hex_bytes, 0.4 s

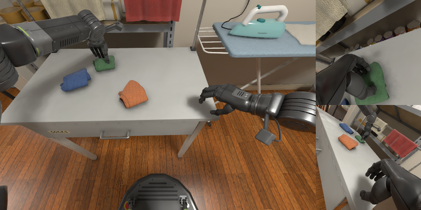R 183 374 256, -27 92 28, -65 -39 65, 40, tips 15 19 125, 21 74 125, 4 75 125, -13 75 122, -27 77 109. L -271 393 574, 0 100 0, 47 0 -88, 41, tips 15 -19 124, 21 -75 125, 4 -75 125, -13 -75 122, -28 -76 109. Base. Head 0 46. Camera 1253, 0 82 57, 100 0 0

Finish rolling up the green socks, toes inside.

8008008008008008009438008008008008008008008008008008008008008008007F57AA8027FE7FE81593D800800800800800800800800800800800800800800800800800800800800
